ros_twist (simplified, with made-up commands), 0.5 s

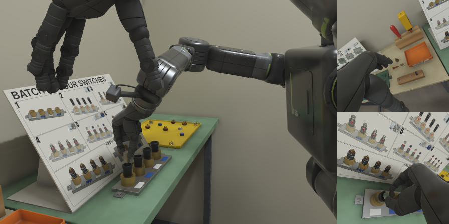R 517 50 94, 0 0 -100, 80 -61 0, 4, tips 15 33 123, 16 61 125, 7 44 63, -10 42 56, -22 42 51. L 439 371 311, 0 0 -100, -100 0 0, 96, tips 15 12 123, 21 -106 124, 4 -106 125, -13 -107 122, -28 -104 102. Base. Camera 325 672 343, 13 -97 -22, -99 -13 -2

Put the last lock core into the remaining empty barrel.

right_twist: {linear: {x: 0.001, y: 0.000, z: -0.023}, angular: {x: 0.00, y: 0.00, z: 0.00}}
right_gripper: {position: 0.000}
right_thumb: {thumb_x: 0.000, thumb_y: 0.000, thumb_z: 0.000}
right_index: {index_x: 0.000, index_y: 0.000, index_z: 0.000}
right_middle: {middle_x: 0.000, middle_y: 0.000, middle_z: 0.000}
right_ring: {ring_x: 0.000, ring_y: 0.000, ring_z: 0.000}
right_little: {little_x: 0.000, little_y: 0.000, little_z: 0.000}
left_twist: {linear: {x: 0.000, y: 0.000, z: 0.000}, angular: {x: 0.00, y: 0.00, z: 0.00}}
left_gripper: {position: 0.096}
left_thumb: {thumb_x: 0.000, thumb_y: 0.000, thumb_z: 0.000}
left_index: {index_x: 0.000, index_y: 0.000, index_z: 0.000}
left_middle: {middle_x: 0.000, middle_y: 0.000, middle_z: 0.000}
left_ring: {ring_x: 0.000, ring_y: 0.000, ring_z: 0.000}
left_little: {little_x: 0.000, little_y: 0.000, little_z: 0.000}
cmd_vel: {linear: {x: 0.000, y: 0.000}, angular: {z: 0.000}}
